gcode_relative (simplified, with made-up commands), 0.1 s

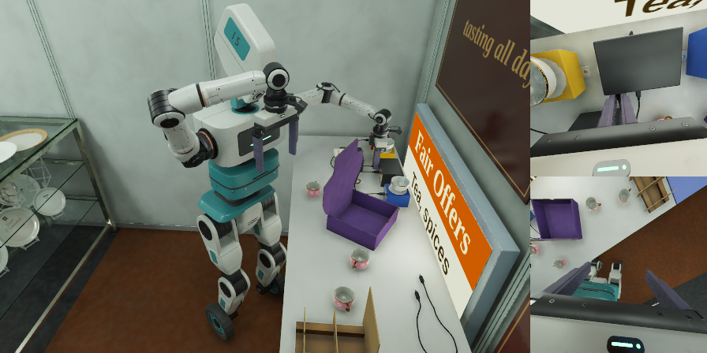R 353 -119 439, 0 0 -100, 0 -100 0, 128. L 289 610 45, 1 1 -100, 65 -76 0, 10. Base. Camera 1029 -776 1030, -61 55 -57, 68 73 -3

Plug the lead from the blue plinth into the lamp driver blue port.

T2 G91 G1 X0.6 Y0.4 Z0.0 A0.1 B-0.1 C0.0 S19.9
